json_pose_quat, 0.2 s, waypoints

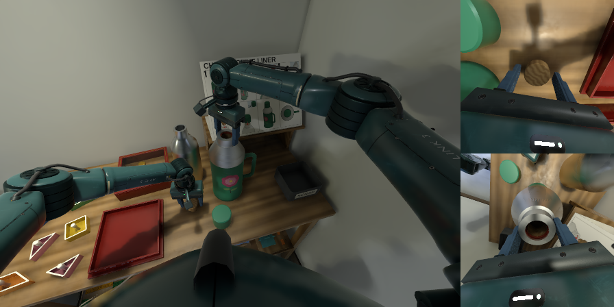R 565 -22 306, 0 -1 -100, 71 71 0, 64. L 475 127 43, 0 -1 -100, 0 100 -1, 64. Base. Camera 109 -5 679, 71 -4 -70, -6 -100 0
{"right": {"position": [0.565, -0.022, 0.306], "rotation": [0.004, 0.383, 0.924, -0.003], "gripper": 0.064}, "left": {"position": [0.475, 0.127, 0.043], "rotation": [0.002, 0.002, -1.000, 0.005], "gripper": 0.064}, "base": [0.000, 0.000, 0.000]}

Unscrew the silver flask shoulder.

{"right": {"position": [0.564, -0.022, 0.296], "rotation": [0.000, 0.179, 0.984, -0.003], "gripper": 0.050}, "left": {"position": [0.476, 0.127, 0.042], "rotation": [0.003, 0.002, -1.000, 0.006]}}
